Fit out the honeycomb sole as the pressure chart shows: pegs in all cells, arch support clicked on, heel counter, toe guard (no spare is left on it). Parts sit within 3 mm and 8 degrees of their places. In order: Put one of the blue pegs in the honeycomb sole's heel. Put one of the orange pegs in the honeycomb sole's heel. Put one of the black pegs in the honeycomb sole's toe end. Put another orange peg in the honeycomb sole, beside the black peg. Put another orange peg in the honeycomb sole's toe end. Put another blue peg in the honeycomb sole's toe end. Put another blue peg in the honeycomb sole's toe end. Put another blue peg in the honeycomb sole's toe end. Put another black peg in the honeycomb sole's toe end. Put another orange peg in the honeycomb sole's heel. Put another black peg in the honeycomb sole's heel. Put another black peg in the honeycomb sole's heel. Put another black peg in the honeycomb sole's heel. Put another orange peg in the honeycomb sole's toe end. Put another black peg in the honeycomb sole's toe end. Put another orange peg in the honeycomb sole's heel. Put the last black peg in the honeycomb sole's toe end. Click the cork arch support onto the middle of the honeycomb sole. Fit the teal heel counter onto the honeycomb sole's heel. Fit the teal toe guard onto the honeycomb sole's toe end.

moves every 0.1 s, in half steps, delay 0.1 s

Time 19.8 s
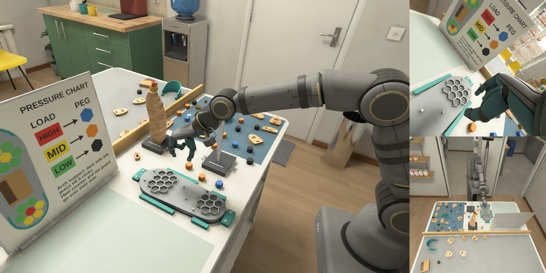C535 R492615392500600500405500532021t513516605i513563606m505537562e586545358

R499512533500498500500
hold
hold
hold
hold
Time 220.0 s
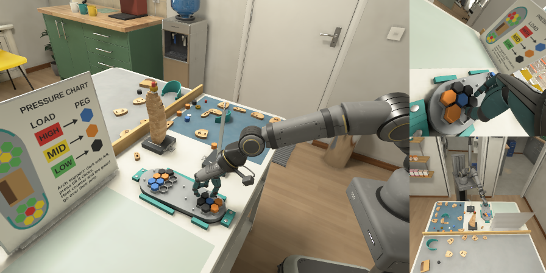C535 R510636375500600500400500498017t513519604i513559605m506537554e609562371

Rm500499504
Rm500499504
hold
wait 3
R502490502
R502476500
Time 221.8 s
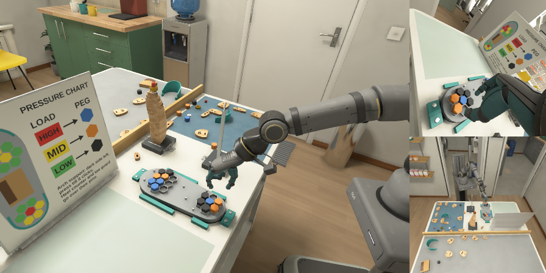C535 R519621370500600500400500497020t513516604i513562605m506536562e620551369

hold
R500500500
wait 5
B500499501
B498494503
B496487505
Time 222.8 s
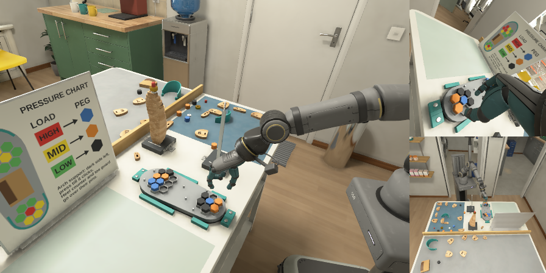C535 R520621370500600500400500497020t513516604i513562605m506536562e620551369

B495480507
B494474510
B492468513
R500498500 B490462515
B488456517
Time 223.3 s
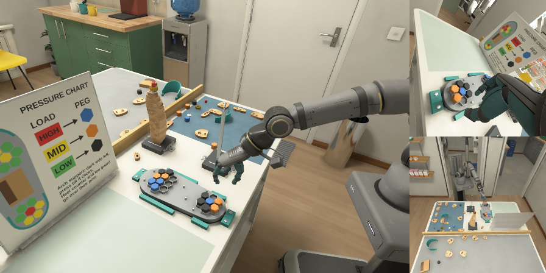C535 R524621376500600500400500494020t513516604i513562605m506536562e625550378

B487451519
B486446521
B486441523
B485437525
B484435526
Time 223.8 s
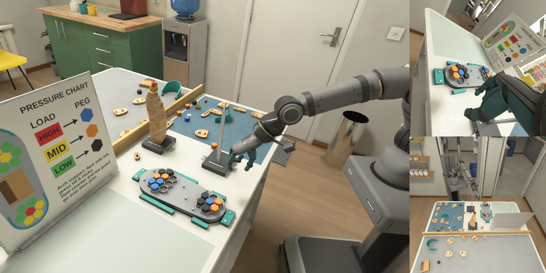C535 R535621390500600500401500487020t513516604i513562605m506536562e635551400

B483432526
B483430527
B483429528
B482428528
R500500502 B482428528
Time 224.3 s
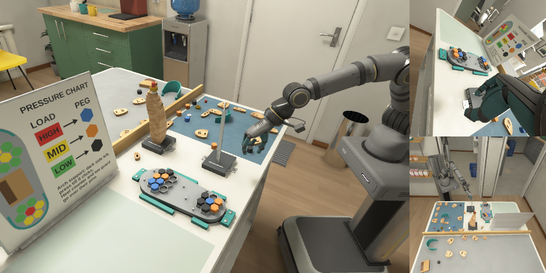C535 R548621411500600500403500477020t513516604i513562605m506536562e646551431

B483429528
B483431528
B483432527
B484435525
B485438524
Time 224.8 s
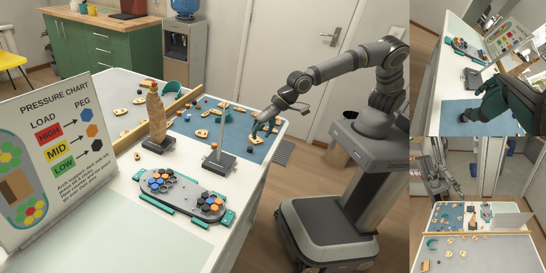C535 R559621434500600500406500467020t513516604i513562605m506536562e655551464

B486442523
B487446521
B488452519
B489457517
B490462515
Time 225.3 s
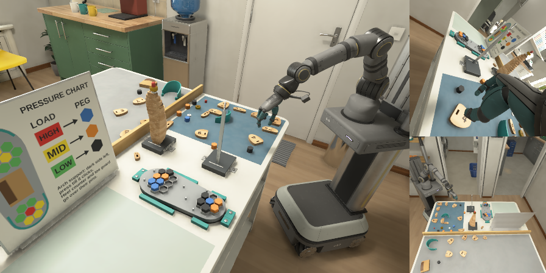C535 R565621453500600500409500459020t513516604i513562605m506536562e659551491

B491468512
B493475510
B495482507
B497488504
B499494502
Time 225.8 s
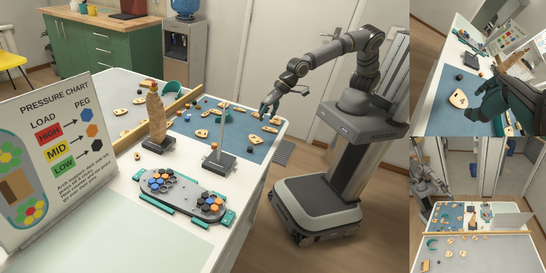C535 R568621464500600500410500456020t513516604i513562605m506536562e660551505

B501496503
B504491506
B507483511
B510475517
B512468522
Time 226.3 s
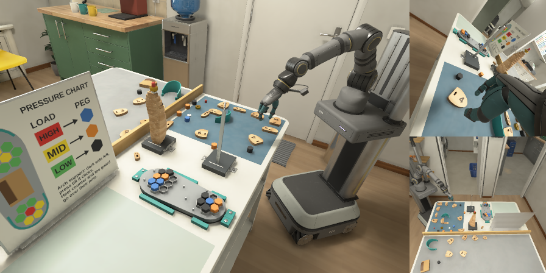C535 R567621465500600500411500454020t513516604i513562605m506536562e658551508

B515461526
B518455529
B521450533
B522445537
B524441540
